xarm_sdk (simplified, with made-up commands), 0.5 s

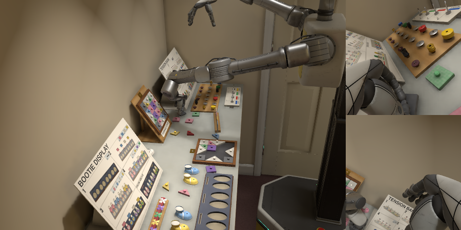R 625 -12 518, 5 0 -100, 100 0 5, 104, tips 9 -10 133, 25 112 135, 7 113 135, -11 113 131. L 744 42 18, 0 -6 -100, 0 100 -6, 0, tips 18 -39 122, 19 -62 123, 7 -47 75, -11 -43 67. Camera 195 1583 880, 32 -82 -47, -94 -33 -6
right.set_servo_cartesian([625.0, -12.4, 518.1, 177.0, -0.1, 90.1])
right.set_gripper_position(850)
right.move_thumb(8.8, -9.9, 133.1)
right.move_index(24.9, 112.2, 134.9)
right.move_middle(6.5, 112.7, 135.3)
right.move_ring(-11.4, 113.1, 131.3)
left.set_servo_cartesian([744.0, 41.8, 17.9, -176.7, -0.1, -179.9])
left.set_gripper_position(0)
left.move_thumb(17.7, -38.6, 122.1)
left.move_index(18.9, -62.0, 123.1)
left.move_middle(7.0, -47.2, 75.2)
left.move_ring(-10.8, -43.4, 67.2)

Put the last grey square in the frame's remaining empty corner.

right.set_servo_cartesian([624.5, -11.9, 518.5, 177.0, 0.0, 90.1])
left.set_servo_cartesian([700.8, 101.2, 65.0, -176.8, -0.2, -172.4])
left.move_thumb(17.7, -39.4, 121.3)
left.move_index(18.9, -61.1, 123.1)
left.move_middle(7.0, -47.2, 73.7)
left.move_ring(-10.9, -44.1, 66.2)
